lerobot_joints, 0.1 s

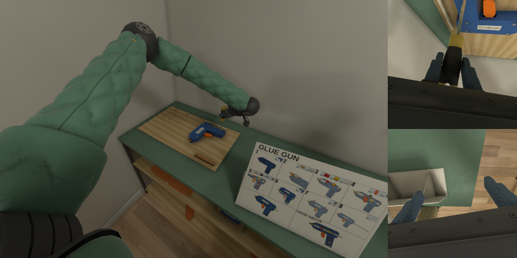R joints 101 81 -89 110 -84 100 -150, 645 -561 1167, 0 0 -100, 0 -100 0, 110. L joints 107 18 -126 98 63 -89 -46, 863 97 996, 50 57 -65, -76 65 -2, 33. Torso joints 712. Base. Head 20 40. Camera 142 23 1480, 71 26 -65, 34 -94 -1
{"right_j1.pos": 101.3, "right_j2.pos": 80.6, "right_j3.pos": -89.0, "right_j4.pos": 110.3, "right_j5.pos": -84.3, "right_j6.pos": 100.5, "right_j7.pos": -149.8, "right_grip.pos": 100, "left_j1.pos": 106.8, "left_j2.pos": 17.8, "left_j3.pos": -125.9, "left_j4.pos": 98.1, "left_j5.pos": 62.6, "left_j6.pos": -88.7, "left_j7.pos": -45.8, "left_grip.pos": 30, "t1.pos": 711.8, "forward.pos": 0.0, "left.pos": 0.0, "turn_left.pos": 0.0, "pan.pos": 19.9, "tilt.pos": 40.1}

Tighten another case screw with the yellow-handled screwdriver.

{"right_j1.pos": 101.4, "right_j2.pos": 80.7, "right_j3.pos": -89.0, "right_j4.pos": 110.4, "right_j5.pos": -84.3, "right_j6.pos": 100.5, "right_j7.pos": -149.8, "right_grip.pos": 100, "left_j1.pos": 107.2, "left_j2.pos": 17.3, "left_j3.pos": -125.9, "left_j4.pos": 97.3, "left_j5.pos": 64.9, "left_j6.pos": -89.7, "left_j7.pos": -45.0, "left_grip.pos": 17, "t1.pos": 711.4, "forward.pos": 0.0, "left.pos": 0.0, "turn_left.pos": 0.0, "pan.pos": 19.9, "tilt.pos": 40.1}
